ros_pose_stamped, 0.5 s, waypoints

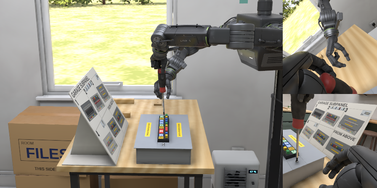R 512 9 114, -3 59 -81, 94 28 17, 18, tips 13 24 104, 20 54 105, 5 55 105, -8 34 56, -18 33 50. L 549 136 244, 0 0 -100, 8 100 0, 26, tips 12 -20 104, 20 -58 105, 5 -58 105, -8 -36 47, -18 -35 43. Base. Camera 861 1698 619, -14 -95 -27, -99 15 -1
right_pose: {position: {x: 0.5117, y: 0.0095, z: 0.1141}, orientation: {x: -0.548, y: -0.776, z: -0.247, w: 0.191}}
right_gripper: {position: 0.0179}
right_thumb: {thumb_x: 0.0125, thumb_y: 0.0241, thumb_z: 0.1042}
right_index: {index_x: 0.0200, index_y: 0.0541, index_z: 0.1053}
right_middle: {middle_x: 0.0051, middle_y: 0.0551, middle_z: 0.1052}
right_ring: {ring_x: -0.0083, ring_y: 0.0337, ring_z: 0.0557}
right_little: {little_x: -0.0180, little_y: 0.0327, little_z: 0.0502}
left_pose: {position: {x: 0.5485, y: 0.1359, z: 0.2443}, orientation: {x: 0.040, y: 0.999, z: 0.002, w: 0.000}}
left_gripper: {position: 0.0261}
left_thumb: {thumb_x: 0.0124, thumb_y: -0.0197, thumb_z: 0.1043}
left_index: {index_x: 0.0203, index_y: -0.0584, index_z: 0.1054}
left_middle: {middle_x: 0.0053, middle_y: -0.0584, middle_z: 0.1049}
left_ring: {ring_x: -0.0083, ring_y: -0.0362, ring_z: 0.0469}
left_little: {little_x: -0.0180, little_y: -0.0347, little_z: 0.0426}
base: {forward: 0.0000, left: 0.0000, turn_left: 0.000}

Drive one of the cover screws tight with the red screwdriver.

right_pose: {position: {x: 0.5111, y: 0.0099, z: 0.1144}, orientation: {x: -0.548, y: -0.776, z: -0.247, w: 0.191}}
right_gripper: {position: 0.0180}
right_thumb: {thumb_x: 0.0125, thumb_y: 0.0239, thumb_z: 0.1043}
right_index: {index_x: 0.0200, index_y: 0.0536, index_z: 0.1048}
right_little: {little_x: -0.0179, little_y: 0.0325, little_z: 0.0501}
left_pose: {position: {x: 0.5471, y: 0.1446, z: 0.2482}, orientation: {x: -0.400, y: 0.916, z: -0.005, w: 0.001}}
left_gripper: {position: 0.0110}
left_thumb: {thumb_x: 0.0142, thumb_y: -0.0397, thumb_z: 0.0984}
left_index: {index_x: 0.0189, index_y: -0.0502, index_z: 0.1035}
left_middle: {middle_x: 0.0051, middle_y: -0.0471, middle_z: 0.1007}
left_ring: {ring_x: -0.0086, ring_y: -0.0356, ring_z: 0.0465}
left_little: {little_x: -0.0174, little_y: -0.0340, little_z: 0.0434}
base: {forward: 0.0000, left: 0.0001, turn_left: 0.000}
